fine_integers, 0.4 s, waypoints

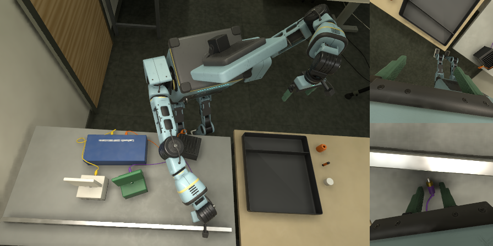R 681 -206 15, 0 1 -100, -4 -100 -1, 36. L 351 306 433, 0 0 -100, 0 -100 0, 110. Base. Camera 701 -365 1234, -40 18 -90, 30 95 5
68060,-20611,1504,-31338,649,-53,3604,35070,30561,43331,31406,20,19,11000,0,0,0

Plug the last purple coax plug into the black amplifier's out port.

68060,-20624,1456,-31335,783,-56,4,35091,30556,43304,31408,20,19,11000,13,0,5
